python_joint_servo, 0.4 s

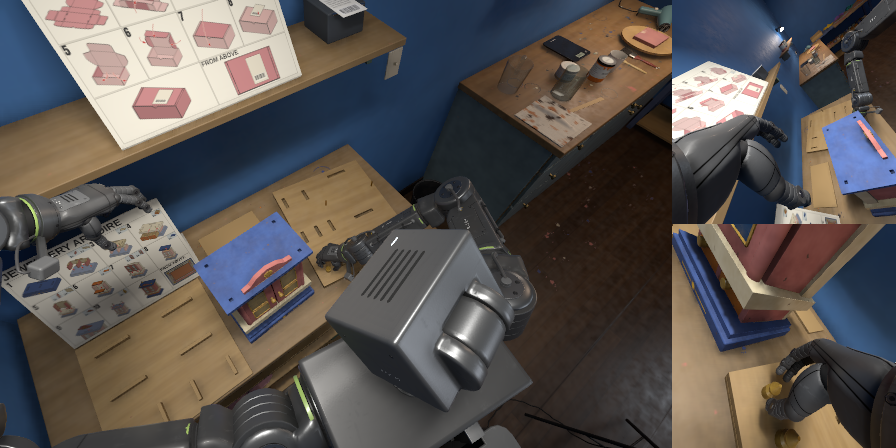R joints 70 35 -123 98 13 -29 77, 453 -83 55, 0 0 -100, 77 64 0, 30, tips 13 17 104, 20 60 105, 5 59 106, -8 34 56, -18 33 50. L joints 129 75 -95 98 127 -78 -26, 452 300 590, 10 -14 -98, -55 82 -17, 66, tips 13 0 105, 20 -78 106, 5 -79 105, -8 -33 55, -18 -33 50. Torso joints 910. Base. Camera 46 138 1069, 46 -27 -85, -46 -89 4
right.servo_j([1.230, 0.604, -2.145, 1.708, 0.234, -0.514, 1.343])
right.gripper.move(0.030)
right.move_thumb(0.013, 0.017, 0.104)
right.move_index(0.020, 0.060, 0.105)
right.move_middle(0.005, 0.059, 0.106)
right.move_ring(-0.008, 0.034, 0.056)
right.move_little(-0.018, 0.033, 0.050)
left.servo_j([2.250, 1.309, -1.664, 1.718, 2.220, -1.356, -0.445])
left.gripper.move(0.066)
left.move_thumb(0.013, 0.000, 0.105)
left.move_index(0.020, -0.078, 0.106)
left.move_middle(0.005, -0.079, 0.105)
left.move_ring(-0.008, -0.033, 0.055)
left.move_little(-0.018, -0.033, 0.050)
torso.move(0.910)
base.move(0.000, 0.000, 0.000)

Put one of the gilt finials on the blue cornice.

right.servo_j([1.166, 0.589, -2.118, 1.647, 0.186, -0.496, 1.349])
right.gripper.move(0.016)
right.move_thumb(0.013, 0.023, 0.104)
right.move_index(0.020, 0.052, 0.105)
right.move_middle(0.005, 0.049, 0.106)
right.move_little(-0.018, 0.032, 0.049)
left.move_little(-0.017, -0.033, 0.050)
